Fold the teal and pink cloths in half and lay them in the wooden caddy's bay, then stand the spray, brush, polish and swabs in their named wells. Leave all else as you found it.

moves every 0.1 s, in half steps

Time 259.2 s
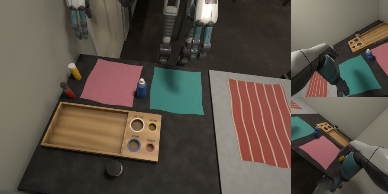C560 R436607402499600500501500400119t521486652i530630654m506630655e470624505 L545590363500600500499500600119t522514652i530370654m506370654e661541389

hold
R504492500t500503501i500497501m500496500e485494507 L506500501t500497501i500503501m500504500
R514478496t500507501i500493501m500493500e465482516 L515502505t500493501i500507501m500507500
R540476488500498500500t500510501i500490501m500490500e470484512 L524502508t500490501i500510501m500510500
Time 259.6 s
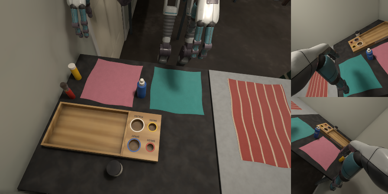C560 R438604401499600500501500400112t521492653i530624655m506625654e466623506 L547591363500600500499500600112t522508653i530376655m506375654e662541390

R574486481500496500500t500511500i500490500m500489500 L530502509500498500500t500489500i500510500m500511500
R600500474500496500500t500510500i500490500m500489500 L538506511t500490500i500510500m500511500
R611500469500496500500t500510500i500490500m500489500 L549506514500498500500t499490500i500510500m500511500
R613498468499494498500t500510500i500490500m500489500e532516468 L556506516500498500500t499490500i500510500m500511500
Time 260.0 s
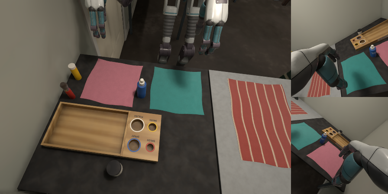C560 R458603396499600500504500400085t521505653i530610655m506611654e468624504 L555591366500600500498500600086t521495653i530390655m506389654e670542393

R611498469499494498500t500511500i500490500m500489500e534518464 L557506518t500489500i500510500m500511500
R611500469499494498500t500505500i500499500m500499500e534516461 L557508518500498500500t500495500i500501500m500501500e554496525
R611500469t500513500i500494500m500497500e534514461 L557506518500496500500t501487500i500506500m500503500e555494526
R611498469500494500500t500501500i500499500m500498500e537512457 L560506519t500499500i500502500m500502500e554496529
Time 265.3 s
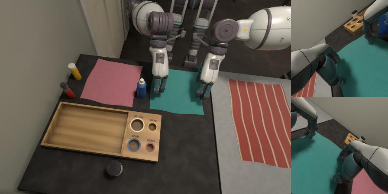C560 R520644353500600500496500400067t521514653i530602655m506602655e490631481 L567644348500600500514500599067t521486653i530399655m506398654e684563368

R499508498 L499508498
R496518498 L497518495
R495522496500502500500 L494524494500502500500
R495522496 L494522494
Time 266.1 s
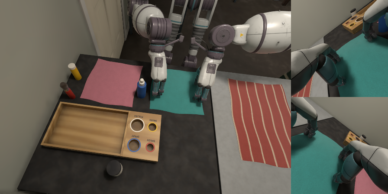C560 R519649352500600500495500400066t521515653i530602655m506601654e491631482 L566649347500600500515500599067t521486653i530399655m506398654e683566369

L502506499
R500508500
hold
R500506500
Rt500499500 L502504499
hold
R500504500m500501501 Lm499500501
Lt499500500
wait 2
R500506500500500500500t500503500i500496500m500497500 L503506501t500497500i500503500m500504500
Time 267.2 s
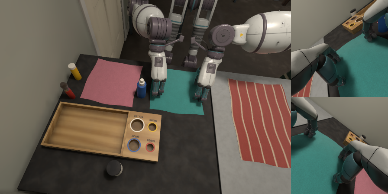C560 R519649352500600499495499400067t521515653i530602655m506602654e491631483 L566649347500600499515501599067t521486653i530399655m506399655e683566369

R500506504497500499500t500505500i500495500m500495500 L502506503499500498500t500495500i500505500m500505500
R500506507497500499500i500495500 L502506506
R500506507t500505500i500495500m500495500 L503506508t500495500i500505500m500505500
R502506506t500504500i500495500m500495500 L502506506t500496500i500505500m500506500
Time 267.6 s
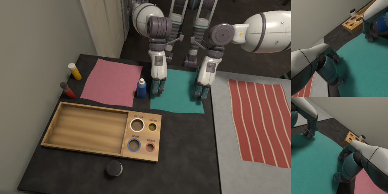C560 R519649353500600498495498400057t521518653i530596655m506596654e491631484 L566649348500600499515501599058t521482653i530404655m506403655e683566369

R502506506t500504500i500495500m500495500 L502506506t500496500i500505500
R502506506t500504500i500495500m500495500 L502506506t500496500i500505500m500506500
R500506507t501504500i500495500m500495500 L503506508t500496500i500505500m500506500
R500506507t501504500i500495500m500495500 L503506508t500496500i500505500m500506500
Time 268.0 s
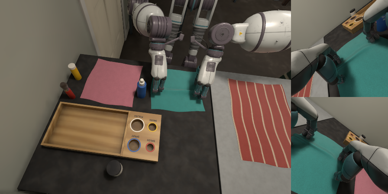C560 R519649354500600498495498400046t521523653i530589655m506590654e491631486 L566649349500600499515501599048t521478653i530410655m506409655e683567369

R500506507t501503500i500495500m500495500 L503506508t500496500i500506500m500506499
R502506506t500503501i500495500m500495500 L502506506t500496500i500506500m500506499
R502506506t500503501i500495500m500495500 L502506506t500496501i500506500m500506500
R502506506t501503501i500495500m500495500 L501508509t500496500i500507499m500505500
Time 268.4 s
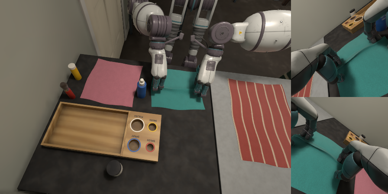C560 R519649356500600498495498400035t520528653i530584655m506584655e491631487 L566649351500600499515501599038t521473653i530415655m506416654e683567369

R500506507t501504500i500495500m500495500 L501508509t500495500i500507499m500505500
R500506507t501505500i500495500m500495500 L503506508t500495500i500506500m500505500
R500508507t501504500i500495500m500495500 L502506506m500505500
R502506506t501504500i500495500m500495500 L502506506t500496500i500505500m500505500
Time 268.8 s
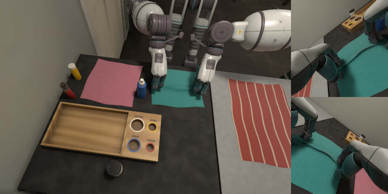C560 R519649357500600498495498400024t521534653i530577655m506578655e490631488 L567649352500600499515501599026t521467653i530421655m506422655e683567370

R502506506t500504500i500495500m500495500 L501508509t500495500i500502499m500505500
R502506506t501504500i500494500m500495500 L502508511t500495500m500505500
R501506509t501504501i500494500m500494500 L502506511t500495500m500505500
R500506507t501504501i500494500m500494500 L502506506t501496500m500506500
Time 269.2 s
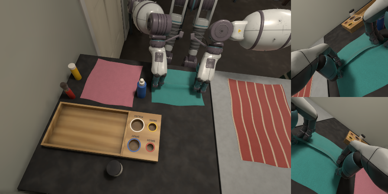C560 R520649358500600498495498400013t521539653i530572655m506572655e490631490 L567649354500600499515501599016t521461653i530423654m506428655e684568370

R500506507t501504500i500493499m500494499 L502506506t500497500i500499500m500506499
R502508506t501505500i500493499m500494499 L501506509t500496500m500506499
R503508508t501505500i500493500m500494500 L501506509t500496500m500500499
R502506506t501505500m500495500 L502506506t500497501
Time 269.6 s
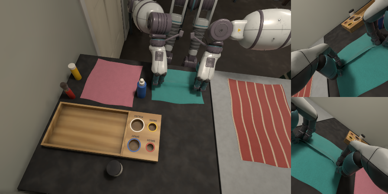C560 R520649359500600498495498400002t520544653i530565655m506566655e490631491 L567649355500600499515501599010t521457653i530422654m505431655e684569371

Rt501505500i500496500m500495500 Lt500497500
Rt501506500m500499499 Lt500497500
Rt501507500 Lt500496500
Rt501508498i500494498m500495498
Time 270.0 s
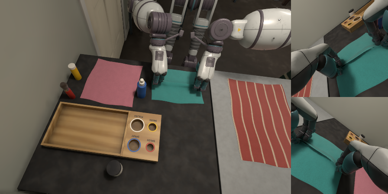C560 R520649360500600497496497400000t521546654i530563655m506565656e490631492 L567649355500600499515501599008t521453653i530422654m505429654e684569371

Rt502518493i499488495m500490496 Lt500496500
Rt503527489i499482492m501488495 Lt500495500
Rt504530488i499480491m501489495 Lt500494499
R498508501 Lt500493499
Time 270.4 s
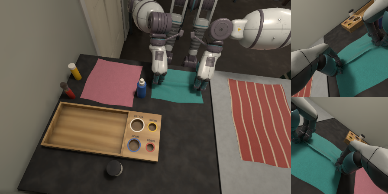C560 R520649360500600498496498400000t521548654i531561654m506561654e490631492 L567649356500600499515501599006t521451654i530422654m505429654e684569371

Lt501489496i500505499m501503499
Lt503479492i500512497m501506498
Lt504472487i500517494m501509496
Lt503476489
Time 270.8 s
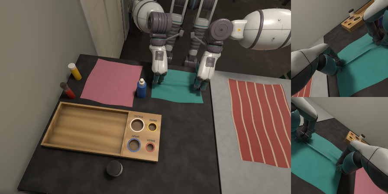C560 R520649360500600498496498400000t519548654i528562654m505560654e490631492 L567649355500600499515501599000t522444652i530425654m506431654e684569371

hold
Lt502478490i499514495
R498500501 L500496500
R498484501 L500480500
R497466499 L502462499
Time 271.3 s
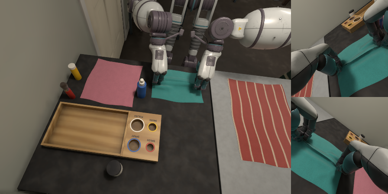C560 R520647360500600498495498400000t519549653i528562654m505560654e490631491 L567646355500600499515501599000t522443652i529425654m506432653e684568371

R497448499 L502446499e509474492
R496444500 L504444500e508470490
R496450500 L504450500e509474492
R496466500 L504466500e507484496
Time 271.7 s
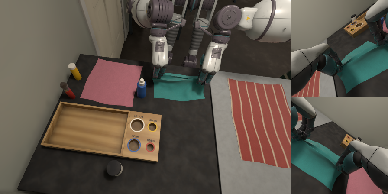C560 R519637360500600497495497400000t519549653i528562654m505560654e489631487 L568636355500600499515501599000t522443652i529425654m506432653e686563369

L503484501e503492498
hold
hold
L500500500
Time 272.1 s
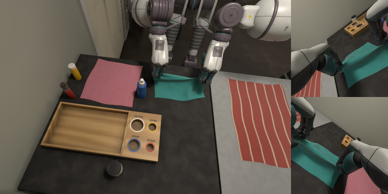C560 R519635360500600498495498400000t519549653i528562654m505560654e489631486 L568634355500600499515501599000t522441651i530424654m506436652e686562369

hold
R498500501 L502500499
R497500502 L504502500
R496500500
R496502500 L506502501
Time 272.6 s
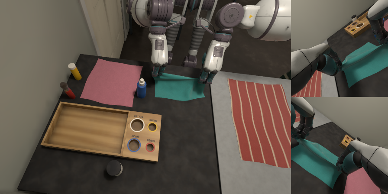C560 R518635360500600498495498400000t519549653i528562654m505560654e488630486 L569634355500600499515501599000t522441651i530424654m506436652e687562369

R496502500 L504500500
R494502502 L504500500
R494500502 L504500500
R496500500 L506500501
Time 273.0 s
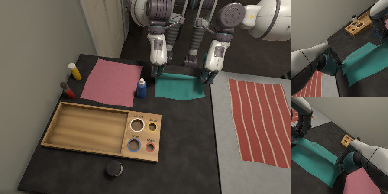C560 R517635360500600498495498400000t519549653i528562654m505560654e488630486 L570634355500600499515501599000t522441651i530424654m506436652e688562370

R496500500 L507500500
R496500500
R496500500
hold
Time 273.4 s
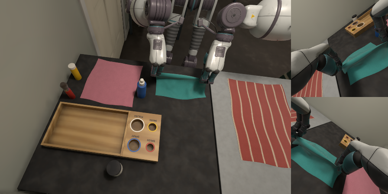C560 R517635360500600498495498400000t519549653i528562654m505560654e487630486 L570634355500600499515501599000t522440651i530424654m506436652e688561370

R500500500 L500500500
hold
hold
hold
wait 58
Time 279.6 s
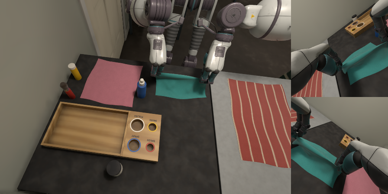C560 R517635360500600498495498400000t519549653i528562654m505560654e487630486 L570634355500600499515501599000t522439650i530424654m506435652e688561370

hold
hold
Lt502483492
hold
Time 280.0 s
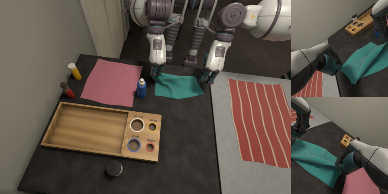C560 R517635360500600498495498400000t519549653i528562654m505560654e487630486 L570634355500600499515501599000t522437649i530426653m506435652e688561370

Lt502485493
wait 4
Lt502490495i500510497m500502500
Lt500497498i500505499m499500501
Lt500504501i501500500m499497502
Lt499509502i500497501m499496502
hold
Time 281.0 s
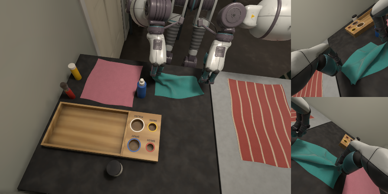C560 R517635360500600498495498400000t519549653i528562654m505560654e487630486 L570634355500600499515501599000t522441650i531425654m505433654e688561370

hold
Lt499508502m500500501
Lt500503501i500504500m500504500
Li500505500
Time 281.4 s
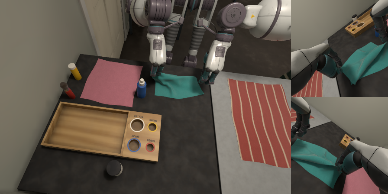C560 R517635360500600498495498400000t519549653i528562654m505560654e487630486 L570634355500600499515501599002t521450652i530423655m505432655e688561370

Lt500499501i500506500
Li500506500
Lt501499501i500507500m501501500
Li500507499
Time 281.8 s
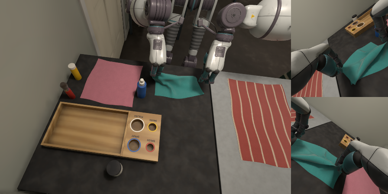C560 R517635360500600498495498400000t519549653i528562654m505560654e487630486 L570634355500600499515501599000t521449653i530431655m505435654e688561370

Lt501490497i499507497m501503499
Lt501486495i499508496m500504498
hold
Lt501492497i500505498m500502499
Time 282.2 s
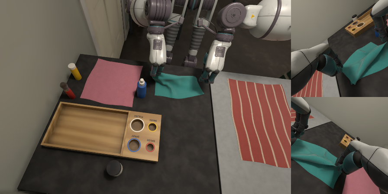C560 R517635360500600498495498400000t519549653i528562654m505560654e487630486 L570634355500600499515501599000t521446653i530433654m506437654e688561370

Lt501499499i500501500m501500500
Li500501500m501500500
Li500501500
Lm499500500
hold
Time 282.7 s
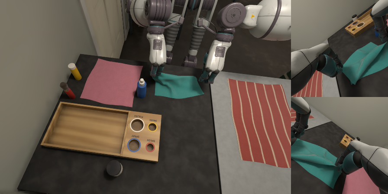C560 R517635360500600498495498400000t519549653i528562654m505560654e487630486 L570634355500600499515501599000t521448653i530433655m506436654e688561370

hold
hold
hold
hold
hold
hold
hold
Lt501497500i500502499
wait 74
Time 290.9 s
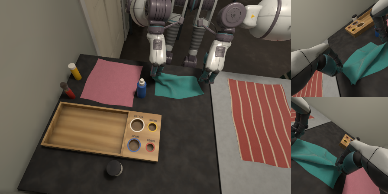C560 R517635360500600498495498400000t519549653i528562654m505560654e487630486 L570634355500600499515501599000t521447653i530433655m505436654e688561370

R501508513 L492508491506502501500
R503518527 L485514481512502500500t501500499i499501499m500499500
R506530534 L480520472515504497500t500504500i499498500m500495500
R504536533 L476520470518506498500t500507500i500497500m500493500
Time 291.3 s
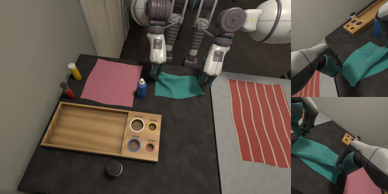C560 R517638365500600498495498400000t519549653i528562654m505560654e487630492 L568637352501600505517494598000t521449653i530432654m505435654e686561369

R505540526 L476520470518506498500i500497500
R502536518 L481514474513504499500t500504500
R501524509 L489508486507502500500
hold
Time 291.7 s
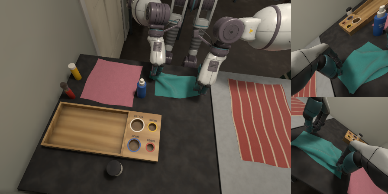C560 R518645369500600498495498400000t519549653i528562654m505560654e488629499 L564640348503599515520485597005t521455653i530429654m505429654e682561366

hold
hold
hold
hold
R500498500t505526489i501483492m501494496
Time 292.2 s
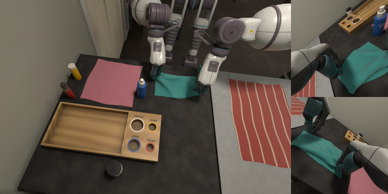C560 R518645369500600498495498400000t519549653i528562654m505560654e488629499 L564640348502599515520485597005t521455653i530429654m505429654e683561366

Rt504511495i502496497m501504498
R500494500t502494499i501511500m501512500
R500492500t502486500i501518501m500515500
R500488500t502483501i500518501m500515501
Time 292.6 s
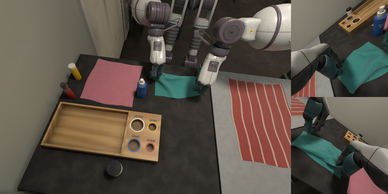C560 R518644369500600498495498400013t521541653i529575655m506573654e488629499 L564640348502599515520485597005t521455653i530429654m505429654e683561366

R500486500t500489501i501511500m500511501
R501474494t500497501
R502464484i500500499
R505468463501498502500t500501500i500499500
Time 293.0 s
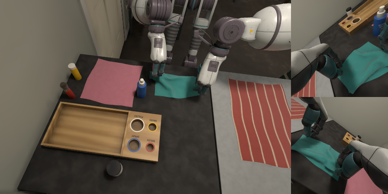C560 R518639367500600498495498400027t521534654i530582654m506581654e488630495 L564640348502599515520485597005t521455653i530429654m505429654e683561366

R508482442503496501500
R511498429503494501500
R510508427503494501500
R509512437502494499500
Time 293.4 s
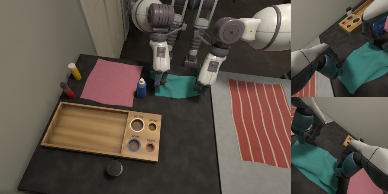C560 R520638354499600500499500400026t521535653i530581654m506581655e489631480 L564640348503599515520485597005t521455653i530429654m505429654e683561366

R506508451
R504504473500498500500
hold
R500500500
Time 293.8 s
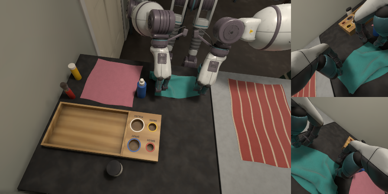C560 R521639348499600501501501400026t521535653i530581654m506581655e489630473 L564640348502599515520485597005t521455653i530429654m505429654e683561366

hold
R500502500t500502500i500499500m500498500
R498514494t500506500i500495500m500495500 L499508498
R500528488i500492500 L499518498e494504499
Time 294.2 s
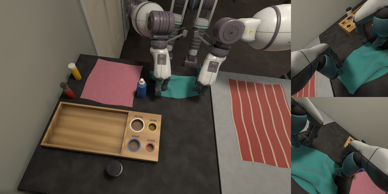C560 R521641347499600500501500400019t522538653i530578655m506578655e490630473 L564641348502599515520485597005t521455653i530429654m505429654e683561366

R499534491t500505500i500495500m500495500 L498528501e493506500
R500532496t500505500i500495500m500495500 L500528500
R500526500t500502500i500499500m500498500 L500526500
R500522500t500507498i500495499m500498499 L501522502
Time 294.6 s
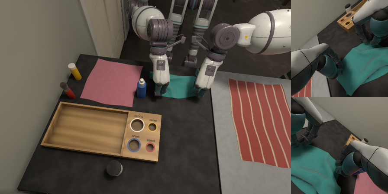C560 R521647346499600501501501400010t522543653i530573655m506574655e490631475 L564647348503599515520484597005t521455653i530429654m505429654e682563367

R500514500t500501500i500499500m500498500 L500514500
R500508500t500504498i500497499m500498499 L500510500
R500506500t501510497i500494498m500497499
Rt500499500i500501500m500499500
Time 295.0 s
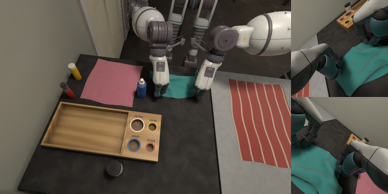C560 R521649346499600500501500400000t522551651i530568653m506571653e490631476 L564648348502599515520485597005t521455653i530429654m505429654e681564367

Rt500500501i499500500
Rt500504499i499497499m500498499
Rt501509497i500494498m500497499
Rt499496501i501503501m500501500 L500502500
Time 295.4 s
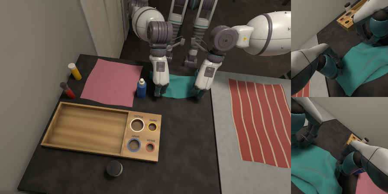C560 R521649346499600500501500400000t522552651i530567653m506569653e490631476 L564648348502599515520485597005t521455653i530429654m505429654e681564367

R500502500m500502501
R500504500 L500504500
R500506500t500497501i500501501 Li500499501
hold
R499506498 L500504500
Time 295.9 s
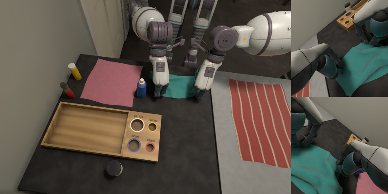C560 R521649346499600500501500400004t521546653i530570654m506571654e490631476 L564648348502599515520485597005t521455653i530430654m505429654e681564367

R497506492i500502500 L499504491i501498501
R495504484t501499500 L499504479
R493504478500502500500 L499504472502498499500
R491504475t500501500 L497504469i500495501
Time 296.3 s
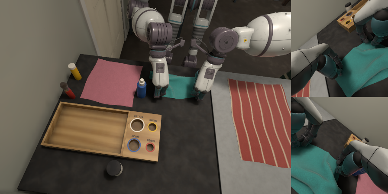C560 R520649344500600500500500400009t522542654i530571654m506571654e491631474 L563648345502599515519484597004t521455653i530432654m505429654e681564367

R491504475t499503500 L497506469i500494502
R492504477t499504500i499501501 L497506469i500493502m501498501
R492504477500502500500t499506499i500500501 L497504469498498501500i500491502
R491504475t499508498i500499500 L497506469i500490503
